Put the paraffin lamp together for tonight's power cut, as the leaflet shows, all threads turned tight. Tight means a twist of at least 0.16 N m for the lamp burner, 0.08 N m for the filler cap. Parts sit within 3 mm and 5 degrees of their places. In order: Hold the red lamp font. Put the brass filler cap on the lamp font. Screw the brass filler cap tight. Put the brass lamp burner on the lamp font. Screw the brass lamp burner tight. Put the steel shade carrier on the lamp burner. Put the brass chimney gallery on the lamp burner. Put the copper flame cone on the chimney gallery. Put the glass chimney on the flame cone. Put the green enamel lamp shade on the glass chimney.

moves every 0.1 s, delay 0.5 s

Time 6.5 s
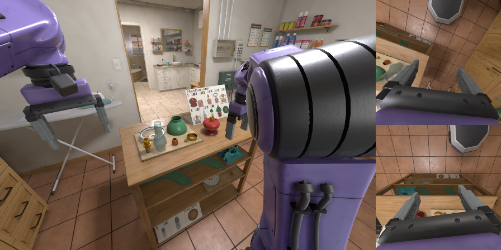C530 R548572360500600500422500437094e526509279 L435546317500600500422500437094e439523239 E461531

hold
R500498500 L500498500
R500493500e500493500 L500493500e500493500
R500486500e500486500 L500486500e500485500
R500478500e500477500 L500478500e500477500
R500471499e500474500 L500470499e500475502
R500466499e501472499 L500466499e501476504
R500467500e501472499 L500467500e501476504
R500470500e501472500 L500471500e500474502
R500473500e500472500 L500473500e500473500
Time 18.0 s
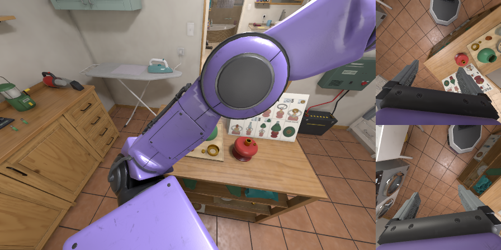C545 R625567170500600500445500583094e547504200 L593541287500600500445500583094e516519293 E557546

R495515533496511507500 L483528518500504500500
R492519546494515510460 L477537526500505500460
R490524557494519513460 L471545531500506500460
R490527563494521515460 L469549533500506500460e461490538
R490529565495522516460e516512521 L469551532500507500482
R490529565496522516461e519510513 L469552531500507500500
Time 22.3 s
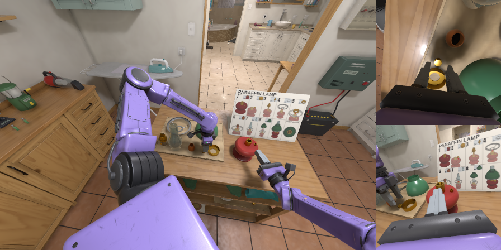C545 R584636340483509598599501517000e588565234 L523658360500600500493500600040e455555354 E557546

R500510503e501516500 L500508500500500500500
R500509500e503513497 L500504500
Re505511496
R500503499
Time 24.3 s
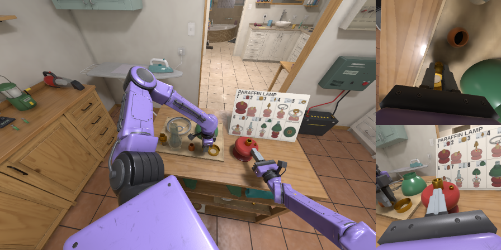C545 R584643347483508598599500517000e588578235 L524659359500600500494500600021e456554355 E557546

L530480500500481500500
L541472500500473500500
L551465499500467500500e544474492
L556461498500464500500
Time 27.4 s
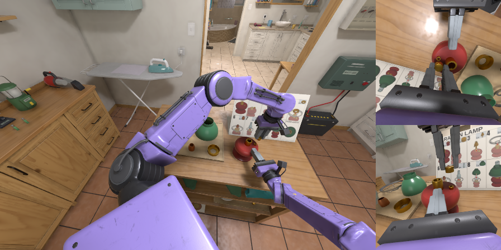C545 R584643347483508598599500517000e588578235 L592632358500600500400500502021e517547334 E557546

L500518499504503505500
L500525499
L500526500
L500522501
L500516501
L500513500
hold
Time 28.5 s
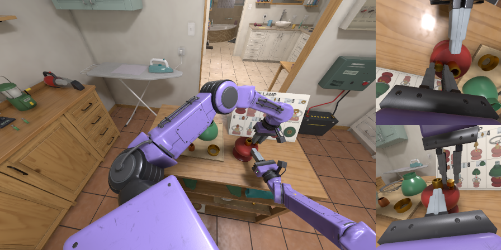C545 R584643347483508598599500517000e588578235 L592642358495600504400495504021e522553332 E557546

L500501500500513500500
L501501500500527500500
L501501500500546500500
L501501500500559501500e489505513
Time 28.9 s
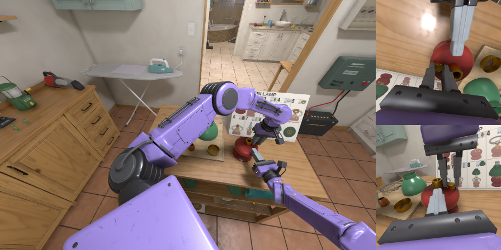C545 R584643347483508598599500517000e588578235 L592644358496600504400495504021e522553332 E557546

L501501499500568501500
L501501499500571501500
L501501499499572501500
L500501498500572501500
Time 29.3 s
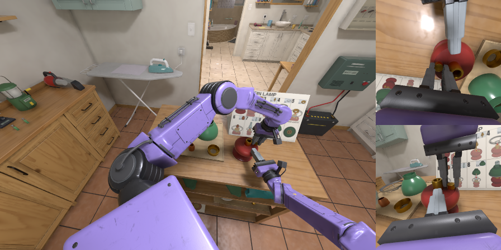C545 R584643347483508598599500517000e588578235 L592644358497600505404496528021e521553333 E557546

L500501498500572501500e486511515
L499501498500572500500
L499501499500572500500
L498500499500572500500
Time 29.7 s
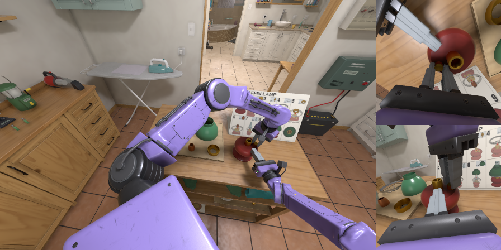C545 R584643347483508598599500517000e588578235 L593644357501600506453495588021e517555338 E557546

L498500499500572500500e491517511
L498500500500572500500
L498500500500572500500
L497500501500570500500
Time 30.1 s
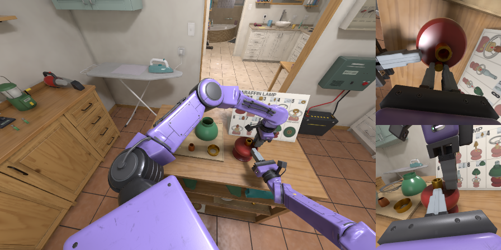C545 R584644347483508598599500517000e588578235 L593644357505600503533495594021e512559342 E557546

L498500500500562500500e497515504
L498500501500550500500
L499500501500531500500
hold
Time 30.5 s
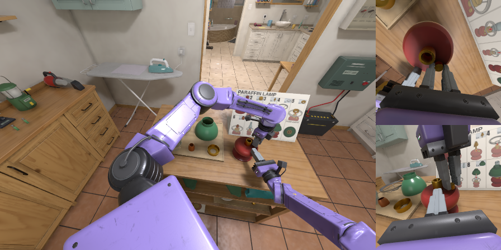C545 R584643347483508598599500517000e588578235 L592644356506600498592496540021e510564346 E557546

hold
L500500500501501500500
hold
hold
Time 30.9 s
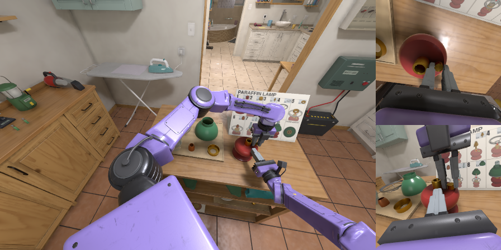C545 R584644347483508598599500517000e588578235 L591644356503600495598496479021e509568347 E557546

hold
hold
hold
hold
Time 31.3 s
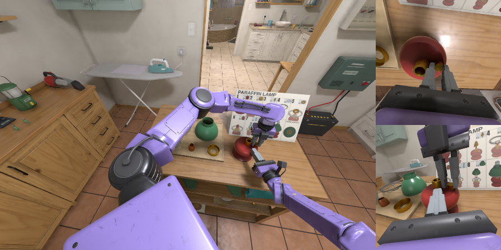C545 R584644347483508598599500517000e588579235 L591644356503600496597496475021e509568347 E557546

hold
L500500500500500500510
L501500500500500500505
L500500500
hold
L500495500
L501487500
L501480500500496500500
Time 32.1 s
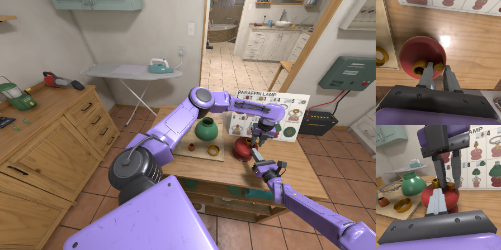C545 R584644347483508598599500517000e588578235 L591644356503600496597496475026e509568346 E557546

L501479500500489500500
L501484500500475500500
L501491500500458500500
L502496500500444501500e502488496
L502499501500436501500
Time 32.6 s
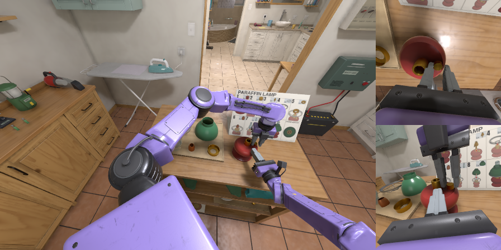C545 R584644347483508598599500517000e588578235 L591642356503600496597496475026e509567346 E557546

L502500501500433501500
L502500501500432501500
L502500502500433501500e509487490
L501500502499433502500
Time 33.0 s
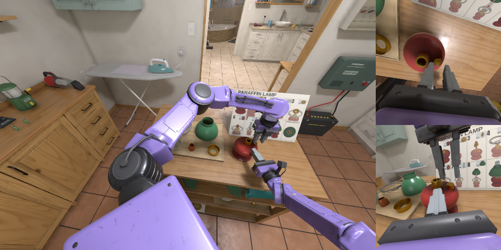C545 R584644347483508598599500517000e588579235 L592637356505600497600496506026e509562346 E557546

L501500502499433501500
L501500503499433501500e510491489
L500500503499433501500
L500500502499433501500
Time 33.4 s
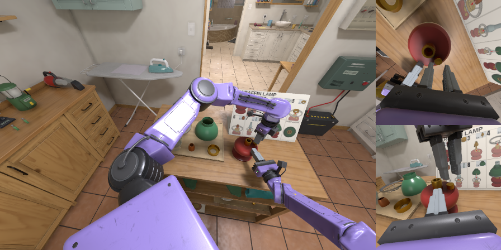C545 R584643347483508598599500517000e588578235 L592636356504600501568497573026e511557343 E557546

L499500502499433501500
L499500502499433500500e507493491
L499500501499433500500
L499500502499432499500
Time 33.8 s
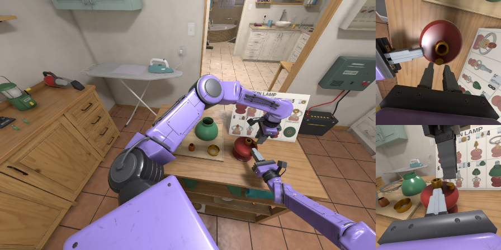C545 R584643347483508598599500517000e588578235 L593637357502600502498498600026e514554339 E557546

L498503501499440499500
L499507501499454499500
L499514500499471500500
L500521500
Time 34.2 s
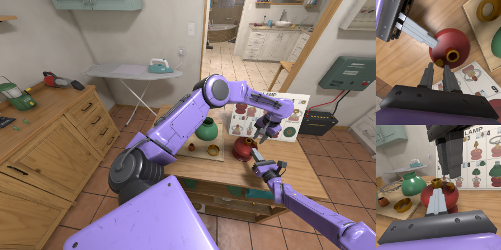C545 R584643347483508598599500517000e588578235 L592637358500600501429499570026e517551336 E557546

L500521500
hold
L500506501501500500474
hold
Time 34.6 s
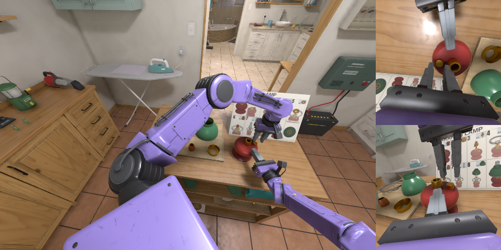C545 R584643347483508598599500517000e588578235 L592638358500600500401500513026e519550333 E557546

hold
hold
L501501500500507500500e497503504
L501501500500519500500
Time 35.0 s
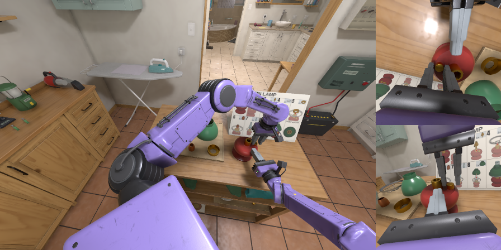C545 R584643347483508598599500517000e588578235 L592643358500600500400500505023e520552333 E557546

L502501500499536500500
L502501500499552500500
L502501499499564500500
L503501499500570500500e493511510
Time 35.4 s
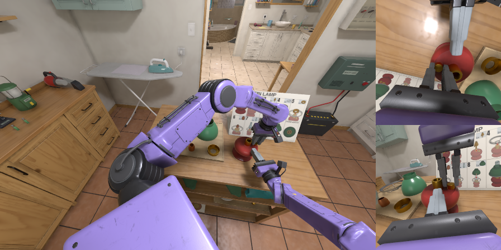C545 R584643347483508598599500517000e588578235 L592644358500600500400500505021e520552333 E557546

L503501498500572500500
L502501498500572500500
L501502498500572500500
L501502498500572500500e493511509
